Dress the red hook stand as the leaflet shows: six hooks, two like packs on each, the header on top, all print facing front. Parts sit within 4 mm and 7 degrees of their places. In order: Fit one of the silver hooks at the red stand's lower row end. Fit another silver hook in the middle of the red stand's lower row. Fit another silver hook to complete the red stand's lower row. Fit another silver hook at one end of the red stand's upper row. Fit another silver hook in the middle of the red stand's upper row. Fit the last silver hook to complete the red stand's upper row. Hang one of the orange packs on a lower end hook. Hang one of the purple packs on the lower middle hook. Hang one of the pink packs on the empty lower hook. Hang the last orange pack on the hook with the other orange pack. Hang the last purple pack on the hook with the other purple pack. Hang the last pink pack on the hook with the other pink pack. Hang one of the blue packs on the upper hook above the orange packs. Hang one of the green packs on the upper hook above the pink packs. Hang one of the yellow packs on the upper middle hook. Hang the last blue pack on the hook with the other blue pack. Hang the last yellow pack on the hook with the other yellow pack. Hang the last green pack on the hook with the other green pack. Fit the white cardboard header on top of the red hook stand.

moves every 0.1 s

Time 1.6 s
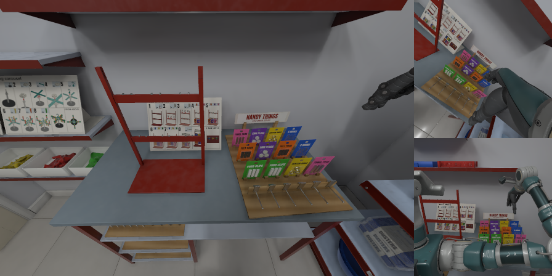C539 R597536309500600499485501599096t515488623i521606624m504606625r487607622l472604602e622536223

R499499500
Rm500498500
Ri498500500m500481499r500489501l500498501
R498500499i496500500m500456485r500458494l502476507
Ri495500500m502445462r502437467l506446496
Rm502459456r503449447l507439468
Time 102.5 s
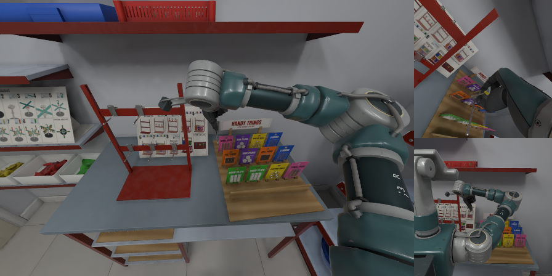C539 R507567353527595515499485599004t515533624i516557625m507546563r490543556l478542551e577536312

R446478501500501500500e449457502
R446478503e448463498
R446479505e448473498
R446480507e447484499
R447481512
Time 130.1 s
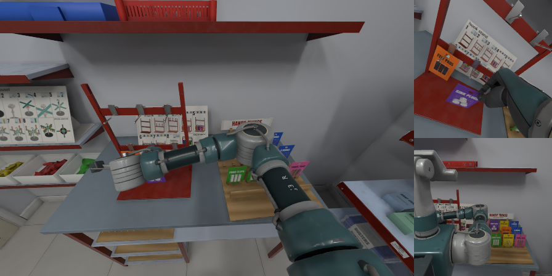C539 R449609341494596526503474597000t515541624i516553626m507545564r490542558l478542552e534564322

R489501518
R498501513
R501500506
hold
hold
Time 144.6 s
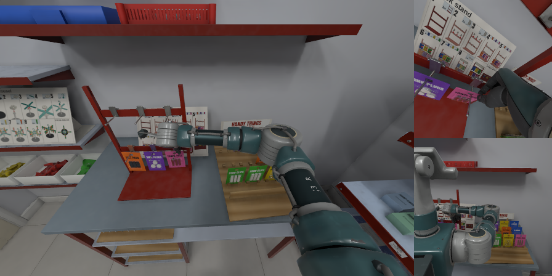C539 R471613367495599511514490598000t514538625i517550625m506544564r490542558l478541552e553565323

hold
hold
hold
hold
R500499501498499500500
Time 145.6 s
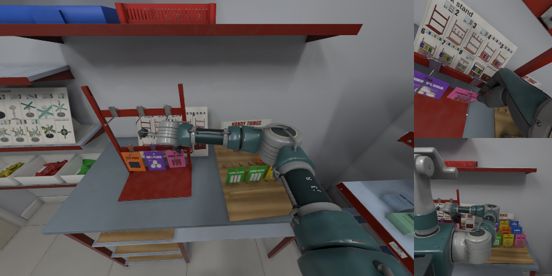C539 R471612367496600509512491599000t514538625i517550625m506544564r490542558l478541552e553565322

R500498501t502509497i500497499
Rt501503499i500499500
R500497500t500499500i500501500
R500496500t500498500i500501500
R500495499501500500500t500498500i500502500e502495500
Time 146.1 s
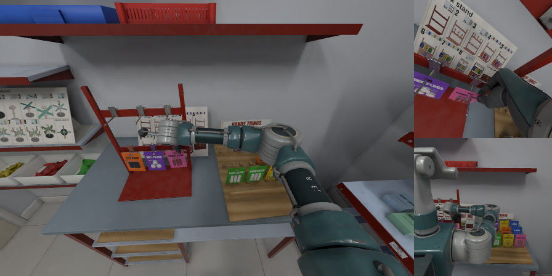C539 R471612367496600509512492599000t514536626i517550625m506544564r490542558l478541552e553564322

R500493498503500500500t500498500e502494500
R500490497503500500500t501496499i499509501m500500502r500500501l500499501e502495500
R500488495502500500500i498515502m500500503r500499504l500499504e502493500
R501487485t501499499i498510501m500497506e502493500
R504488475t500502500i499505500m500500507r500500504
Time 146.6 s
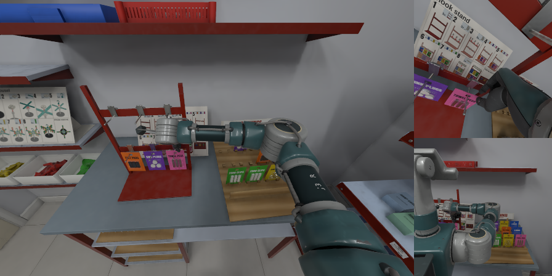C539 R471607365496599513512488598003t515532625i516557627m506544568r490541561l478540555e554560322

R518491471t500504500i500501499m500500506r499500503l500500502
R534496476i500502500
R547499489500499499500i500504500r500500502l500500502
R552501501i499504500r500500502e551500485
R553501508501499499500t500501500i499505500e552498481
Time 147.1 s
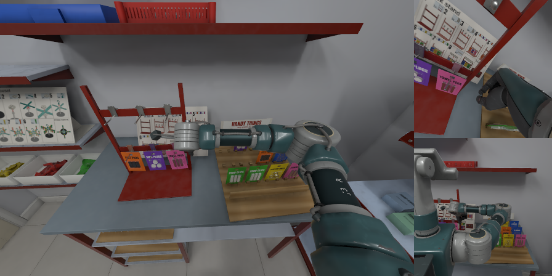C539 R490605357497599513511487599000t515536625i516554626m506543574r490541565l478540558e572560318

R552502511502498499500i499505500r500499501e550499478
R552502512502497499500i499505500r500499501l501499501e548501474
R552502513502497499500i500504500e547501471
R552502513502498499500i500504500
R552502513502498499500i500504500
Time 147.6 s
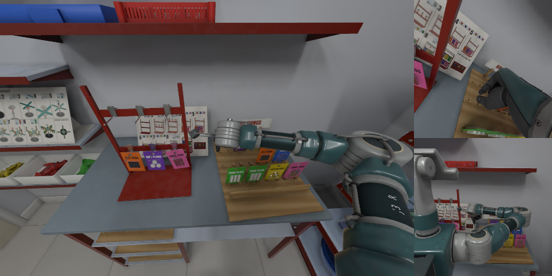C539 R517606365497599517507484598000t515537625i516554626m506543574r490540566l479539559e596560304

R552502514502497499500i499505500
R552501514502497499500i499505500
R552501514502497498500i499505500
R552502513503497498500i499505500e525498469
R552502514503498499500i499505500
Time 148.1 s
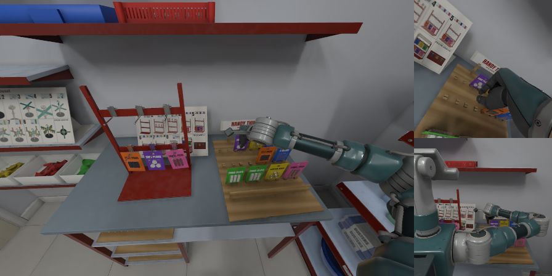C539 R545607373499598520501480598000t515537625i516554626m506543574r490540566l479539559e612561287

R552502513502498500500i500504500
R552502514502498499500i500504500
R552503514i500504500
R551505514501499500500i499505500
R550507513501499500500i499505500
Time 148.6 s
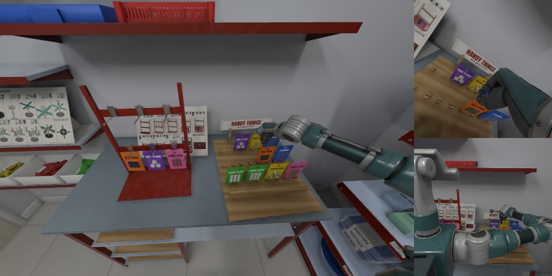C539 R572609381499598522498478598000t515537625i517554626m506543574r490540566l479539559e619561275

R546511512i499505500
R538517510i499505500e502500497
R522519505i499505500
R507515501i500505500
R499510498i500504500
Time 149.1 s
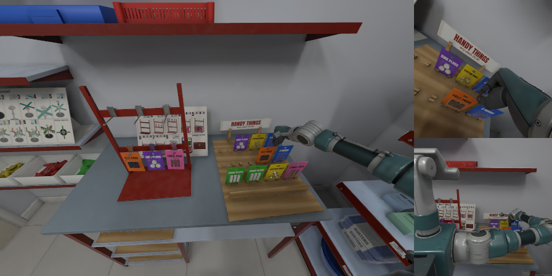C539 R588618385499597522497478597000t515537625i516554626m506543574r490540566l479539559e619562273

Ri500504500
Ri499504500
R499499499i499505500
Ri499505500
Ri499505500
